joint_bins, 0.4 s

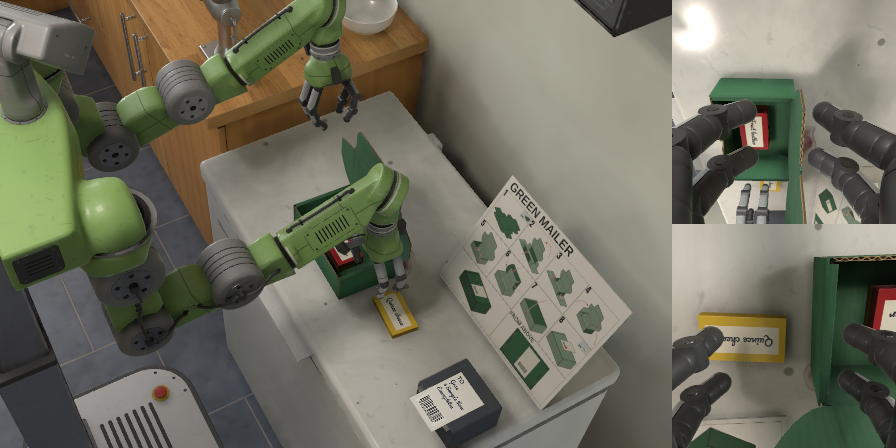R joints 1 1 83 26 54 -141 -34, 558 -209 104, 0 -1 -100, 4 100 -1, 80, tips 19 -48 146, 18 47 147, -18 48 146, -18 -48 147. L joints -4 35 62 22 88 -165 -96, 622 103 231, -1 -21 -98, 100 -4 0, 37, tips 19 27 147, 18 -26 147, -18 -26 146, -18 26 146. Torso joints 703. Base. Camera -55 -1093 1623, 31 53 -79, 88 -48 2

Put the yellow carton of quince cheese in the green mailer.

141 129 118 140 122 139 108 232 128 113 129 128 143 128 128 144 128 128 112 128 128 128 128 128 128 128 128 76 128 128 128 128 128 128 128 128 128 128 128 128 128 128 128 128
